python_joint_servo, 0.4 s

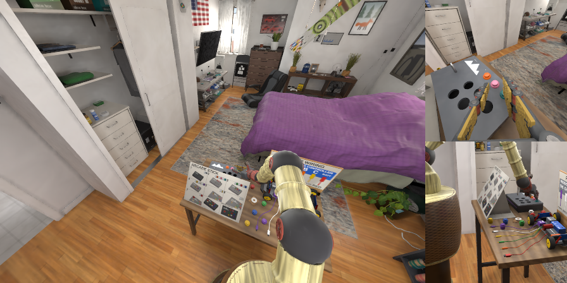R joints 12 40 41 75 120 41 23, 789 -3 96, 71 43 -56, 53 -85 2, 34. Torso joints 260. Base. Camera 59 189 1021, 76 0 -65, 0 -100 0
arm.servo_j([0.213, 0.698, 0.719, 1.316, 2.098, 0.720, 0.404])
arm.gripper.move(0.034)
torso.move(0.260)
base.move(0.000, 0.000, 0.000)

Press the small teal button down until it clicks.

arm.servo_j([0.213, 0.739, 0.717, 1.294, 2.089, 0.717, 0.415])
arm.gripper.move(0.035)
